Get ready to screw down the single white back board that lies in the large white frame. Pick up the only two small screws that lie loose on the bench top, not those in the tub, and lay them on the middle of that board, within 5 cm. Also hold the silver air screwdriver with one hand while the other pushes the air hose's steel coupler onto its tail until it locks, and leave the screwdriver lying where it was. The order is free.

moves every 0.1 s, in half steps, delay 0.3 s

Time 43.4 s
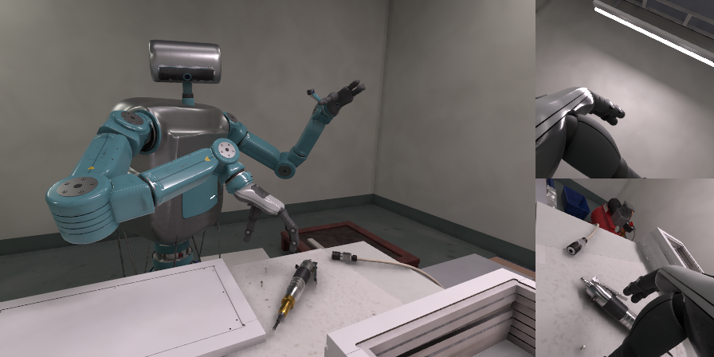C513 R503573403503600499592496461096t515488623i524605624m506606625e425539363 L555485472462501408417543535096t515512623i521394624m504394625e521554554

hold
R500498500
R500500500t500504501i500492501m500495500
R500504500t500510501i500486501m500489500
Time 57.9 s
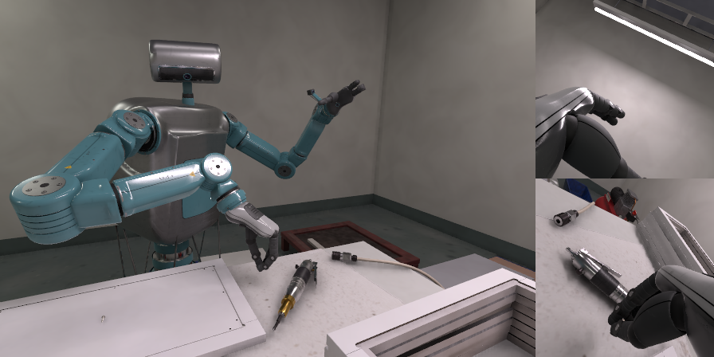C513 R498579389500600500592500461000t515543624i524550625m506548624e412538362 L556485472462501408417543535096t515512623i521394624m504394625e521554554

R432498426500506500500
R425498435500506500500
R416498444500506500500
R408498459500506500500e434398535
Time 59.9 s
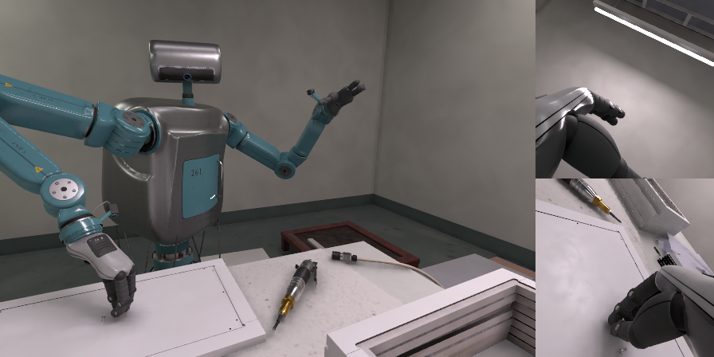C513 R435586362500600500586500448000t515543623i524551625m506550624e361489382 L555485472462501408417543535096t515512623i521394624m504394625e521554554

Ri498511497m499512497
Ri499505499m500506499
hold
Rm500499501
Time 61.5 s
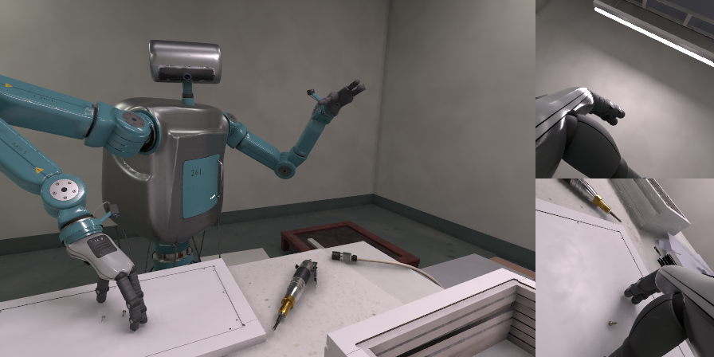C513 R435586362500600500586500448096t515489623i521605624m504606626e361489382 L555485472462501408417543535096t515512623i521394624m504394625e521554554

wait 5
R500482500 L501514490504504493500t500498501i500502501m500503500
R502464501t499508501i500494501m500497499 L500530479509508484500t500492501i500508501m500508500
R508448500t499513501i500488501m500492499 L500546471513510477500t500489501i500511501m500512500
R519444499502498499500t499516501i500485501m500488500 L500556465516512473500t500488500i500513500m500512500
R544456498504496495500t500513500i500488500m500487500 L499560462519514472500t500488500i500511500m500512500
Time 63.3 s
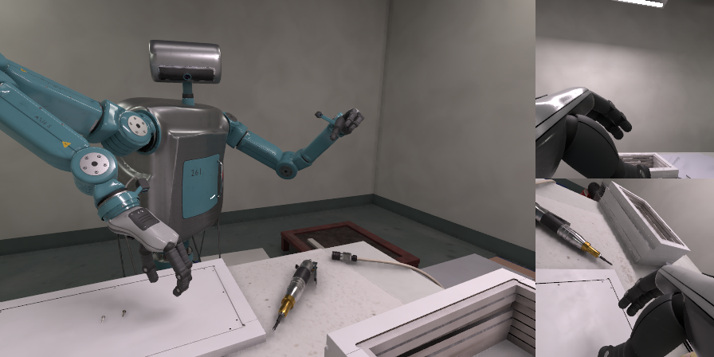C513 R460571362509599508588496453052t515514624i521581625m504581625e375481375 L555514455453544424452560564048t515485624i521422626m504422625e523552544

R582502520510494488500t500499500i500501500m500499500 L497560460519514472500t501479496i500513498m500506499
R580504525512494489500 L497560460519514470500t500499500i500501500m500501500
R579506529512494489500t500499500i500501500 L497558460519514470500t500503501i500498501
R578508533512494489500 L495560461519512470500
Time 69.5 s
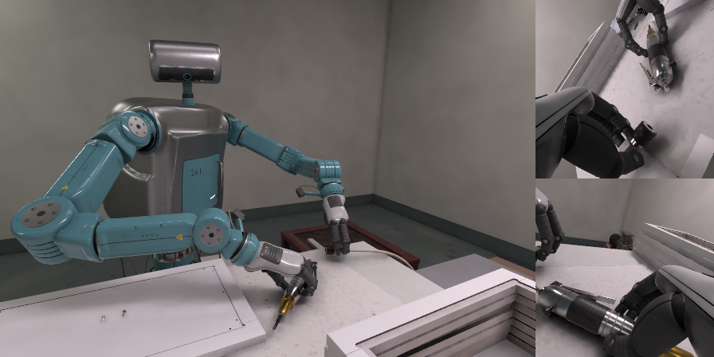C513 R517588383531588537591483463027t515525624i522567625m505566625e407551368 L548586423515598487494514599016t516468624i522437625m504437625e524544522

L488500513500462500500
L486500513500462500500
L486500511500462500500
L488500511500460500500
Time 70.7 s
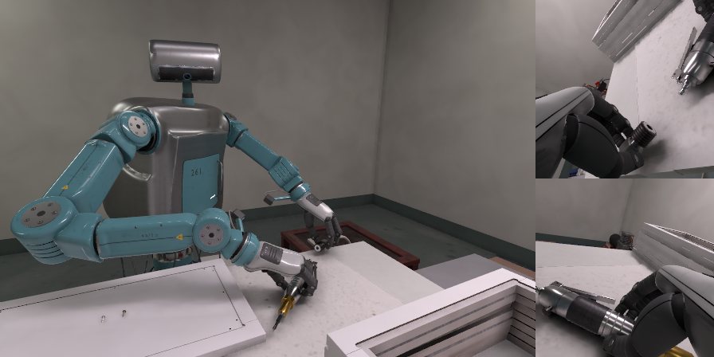C513 R517588383531588537591483463027t515525624i522567625m505566625e407551368 L540586432519598502422514560016t515468624i522437625m504437625e517554519

L481504478502478501500e484486454
L480506463502488501500e491474454
L483504460e494468457
L485504465e495472465
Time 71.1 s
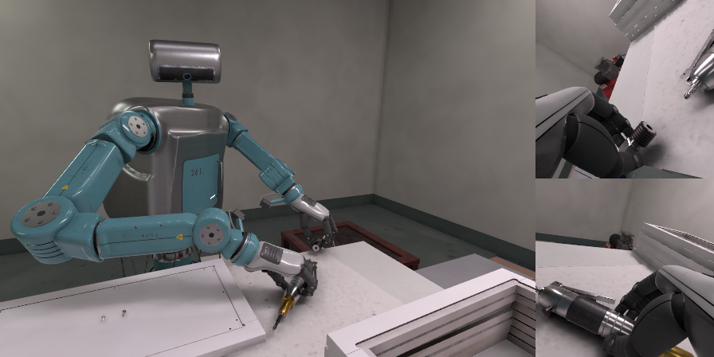C513 R517588383531588537591483463027t515525624i522567625m505566625e407551368 L537587432518598507409514540016t515468624i522437625m504437625e513555512

L492502479e497482480
hold
Lm501514494
hold
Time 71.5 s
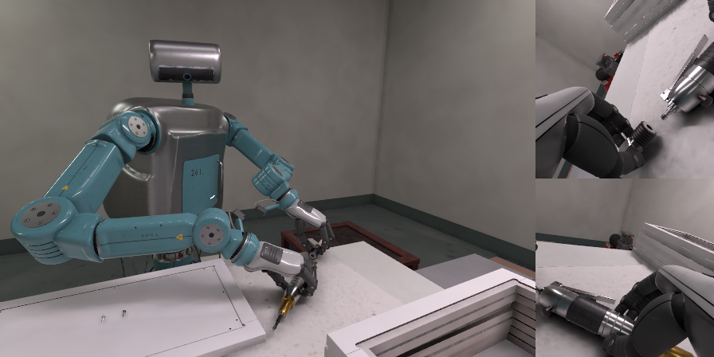C513 R517588383531588537591483463027t515525624i522567625m505566625e407551368 L534588424518598508408513537016t515468624i522437625m504437625e511549503

hold
hold
hold
hold
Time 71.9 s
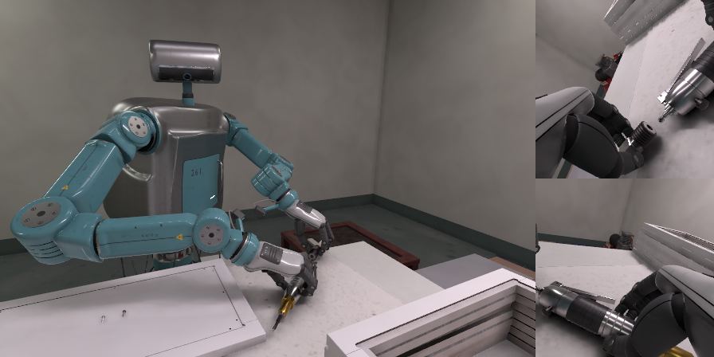C513 R517588383531588537591483463027t515525624i522567625m505566625e407551368 L534588424517598508408513537016t516469624i522438625m505437625e511549503

hold
hold
hold
hold
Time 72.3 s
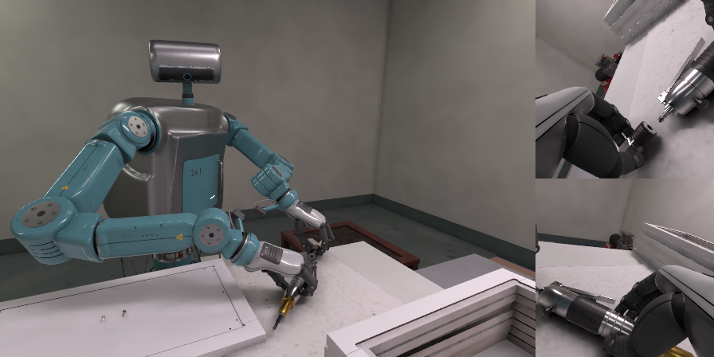C513 R517588383531588537591483463027t515525624i522567625m505566625e407551368 L534588424517598508408513537016t515469624i522438625m505437625e511549503

hold
hold
hold
L496500493505498497500
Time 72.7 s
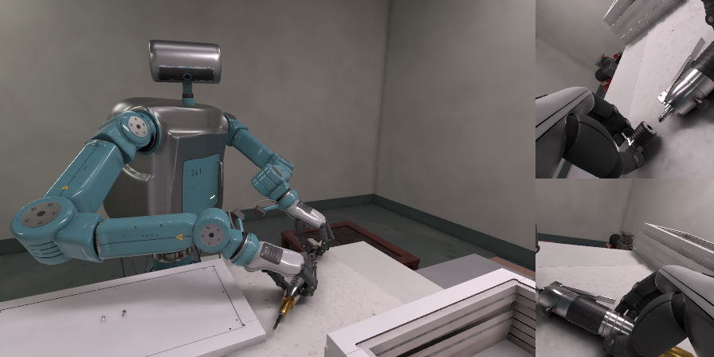C513 R517588383531588537591483463027t515525624i522567625m505566625e407551368 L534588424517598508408513537016t515469624i522438625m505437625e511549503

L492500485510498495500e489480472
L489500482509500496500e492476471
L492498485505500497500e494478477
L494498486e492484483
L496498486e494486486
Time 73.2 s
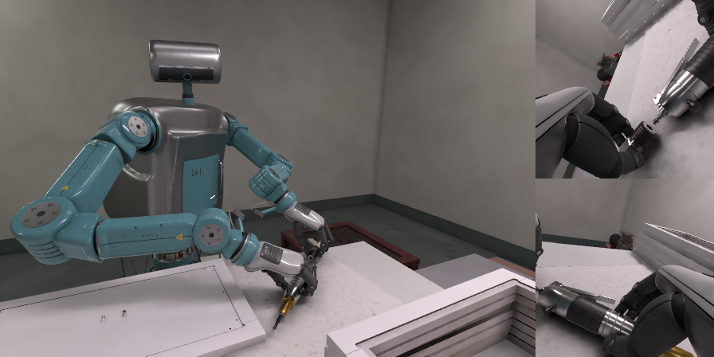C513 R517588383531588537591483463027t515525624i522567625m505566625e407551368 L533588422520597512408514537016t515469624i522438625m505437625e510547500

L496500493e496492491
hold
hold
L497498495
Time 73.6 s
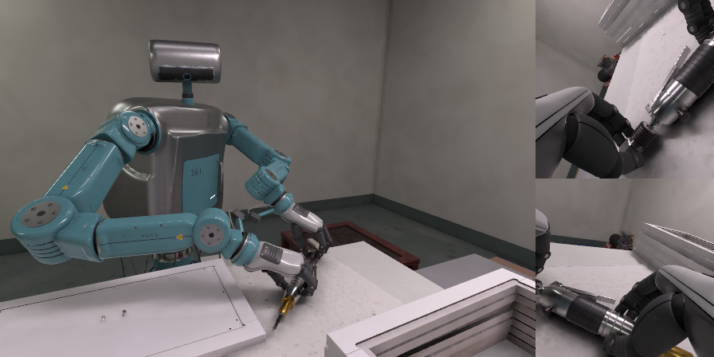C513 R517588383531588537591483463027t515525624i522567625m505566625e407551368 L531588419520597513408514537016t515469624i522438625m505437625e508543496

L496498491e497488489
L495500488e498482487
L495500488e496484486
L495500488
Rt505537485 L494498486
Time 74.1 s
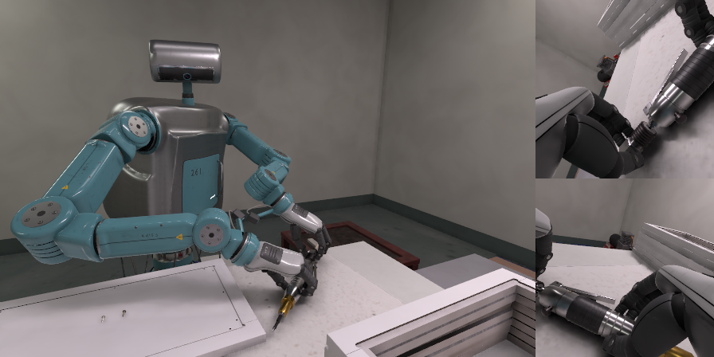C513 R517588383531588537591483463027t515525624i522567625m505566625e407551368 L531588418520597513408514537016t515469624i522438625m505437625e508542494

hold
hold
L496498499t507465484m500514493
L498498506
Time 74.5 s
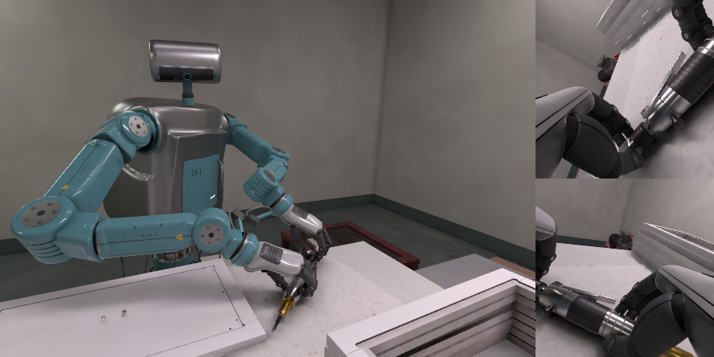C513 R517588382531588536591483463027t515525624i521567625m504566625e407550368 L531588417520597514408514537016t514469624i522438625m505437625e507540492

L500498513
L504498514
L505498510
hold
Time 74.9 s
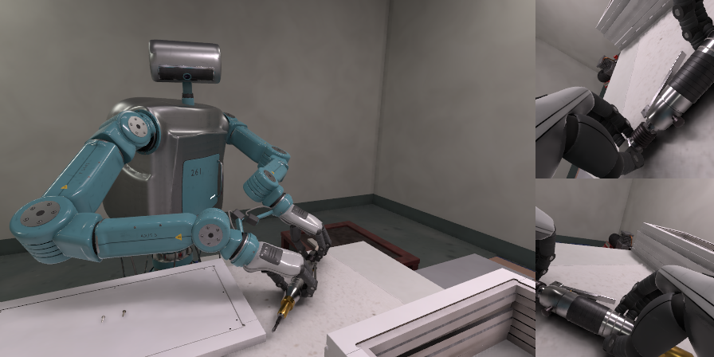C513 R517588382531588536591483463027t515525624i522567625m505566625e407550368 L530588417520597513408514537016t515469624i522438625m504437625e508540493

R499500498
hold
hold
hold
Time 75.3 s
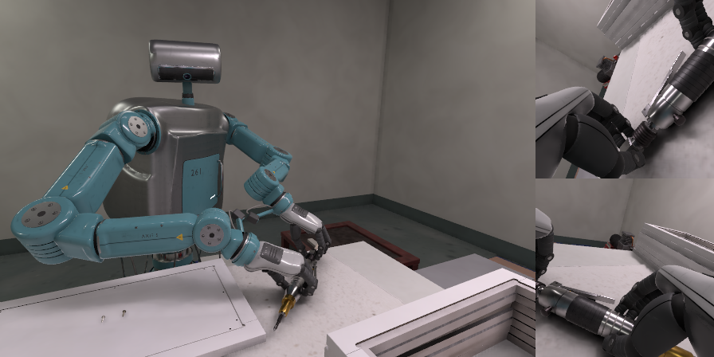C513 R517588383531588537591483463027t516525624i522567625m505567625e407551368 L531588419520597513408514538016t517469624i522438625m504438624e509541495

hold
L501500498
Rt504528490i498480493m500490496 L499500496t502472489i498516494m501510496
Rt501510498i499493499m500497499 L499500496t501490498i499505499m500503499
Rt500499500i500501500m500501500 Lt501500500i500499500m500499500
Rt500499500i501501500m500501500 L499500498t501501500i501499500
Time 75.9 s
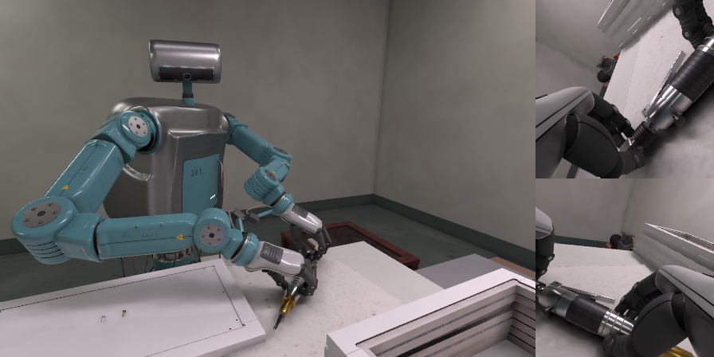C513 R517588383531588537591483463027t516525624i522567625m505567625e407551368 L531588418520597513408514537016t516469624i522438625m504438624e509541494

Rt500499500i501502500m500502500 Lt501501500i501498500m500498500
Rt500498500i500502500m500502500 Lt501502500i500498500m500498500
Rt500495500i500505500m500506500 Lt501506499i500494500m500494500
Rt499490500i499510500m500510500 Lt500510499i499490500m500490500
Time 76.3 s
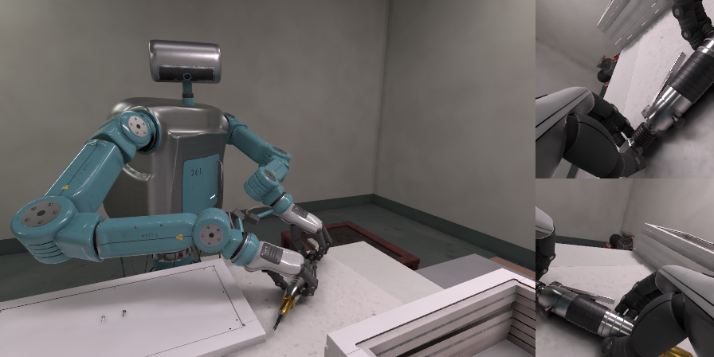C513 R517588383531588536591483463031t516522625i522569626m505568625e407551368 L531588418520597513408514537020t516471625i522436625m504436625e508541494

Rt499493500i499508500m500508500 Lt499508499i499492500m500492500
Lt499504500i499497500m500496500
Rt500500499
Rt500501500
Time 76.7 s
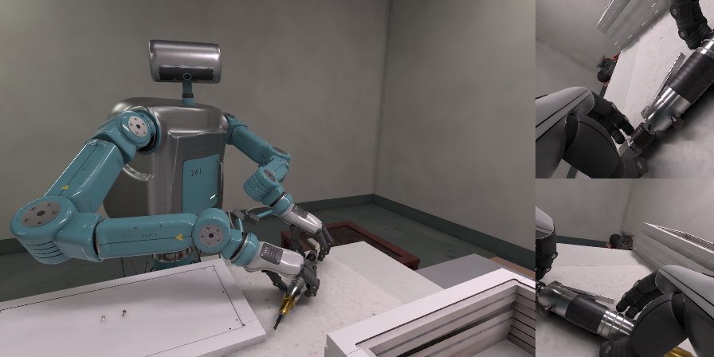C513 R517588383531588536591483463045t515516625i522576626m505576625e407551368 L530588418520597513408514537035t517478624i522428625m504428625e508541494

R500496500 L500496500t499499500
R499476498 L500476500
R496452493 L501452502i500499500e517466499
R488434484 L502434507e529444502
R481428474 L506424514e533434508
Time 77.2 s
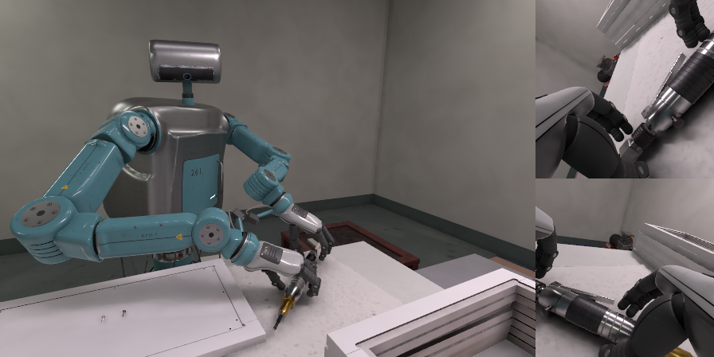C513 R517587383531588537591483463049t515515624i521579626m505579625e407551368 L530587418520597513408514537038t516480624i521427625m504426625e508540494

R461434455 L512422531e541434522
R443440440 L520426545e546436536
R434448435 L519442543e537446536
R437454436 L514460531e524456526
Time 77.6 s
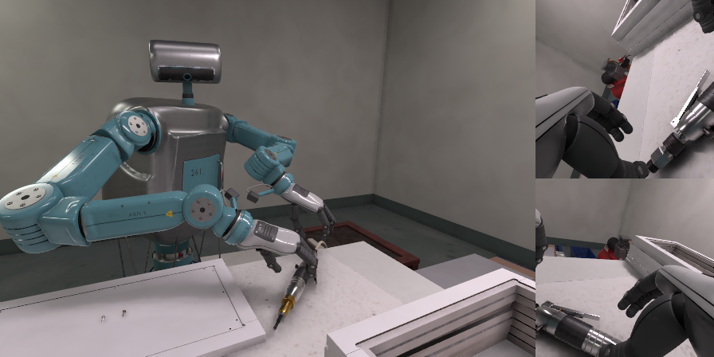C513 R514574378531588536591483463048t515515625i521579626m505579625e405544364 L531573420521597513408514537038t515480624i521426625m504426625e513531494

R450464448 L506482516e511474512
R467476463 L503494505
R483488480
hold
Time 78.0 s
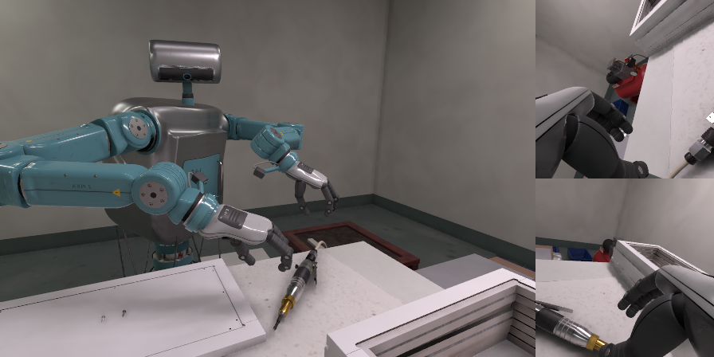C513 R500563365531588536591482463048t515515625i521579626m505579625e392524361 L535562428521597513408515537038t515480624i521426625m504426625e521519502

L500500500
hold
hold
hold
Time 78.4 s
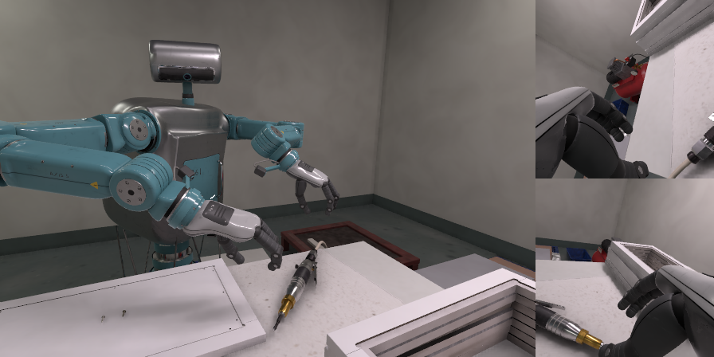C513 R497561361531588536591483463048t515515625i521579626m505579625e389514361 L535562428520597513408514537038t515480624i521426625m504426625e522518502

hold
hold
hold
hold
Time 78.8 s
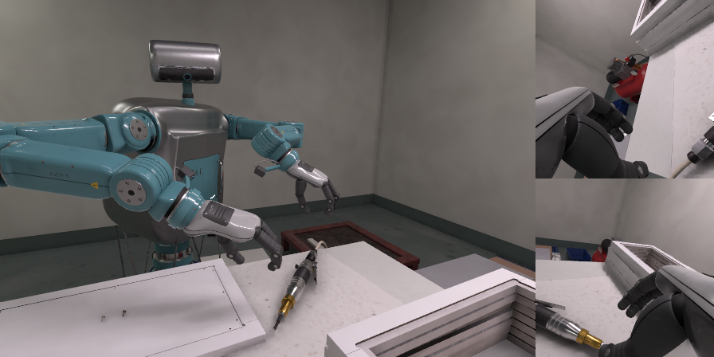C513 R497561361531588536591483463048t515515625i521579626m505579625e389515361 L535562428520597513408514537038t515480624i521426625m504426625e522518502

hold
hold
hold
hold
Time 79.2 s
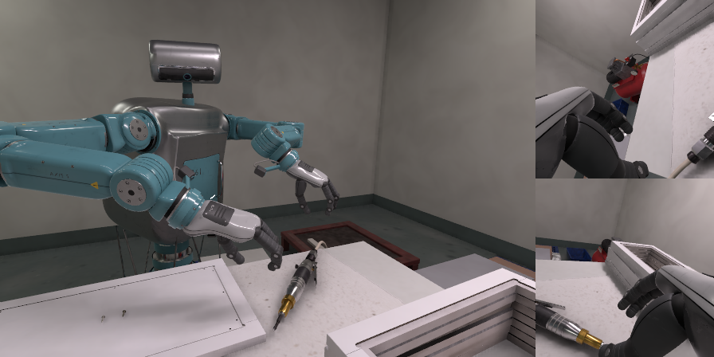C513 R497561361531588536591483463048t515515625i521579626m505579625e389515361 L535562428520597513408514537038t515480624i521426625m504426625e522518502

done
